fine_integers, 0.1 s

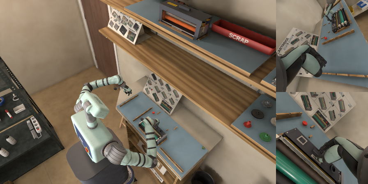R 507 -124 69, 2 2 -100, 100 1 2, 7, tips 12 29 104, 17 48 105, 3 48 105. L 504 258 150, 0 0 -100, -57 82 0, 0, tips 18 -37 68, 14 -40 105, 5 -36 63. Base. Camera -93 -685 1418, 40 53 -74, 78 -63 -3
50736,-12355,6874,22041,22377,385,672,1213,2900,10390,1703,4822,10511,331,4842,10510,50424,25830,15024,9443,-29950,-2,0,1771,-3694,6783,1439,-4044,10469,536,-3646,6285,0,0,0

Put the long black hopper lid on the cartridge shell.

50793,-12380,6593,22030,22362,366,715,1213,2800,10390,1703,4922,10511,331,4942,10510,50579,25816,15012,9446,-29946,-35,0,1843,-3670,6841,1422,-4038,10496,535,-3615,6277,5,3,0
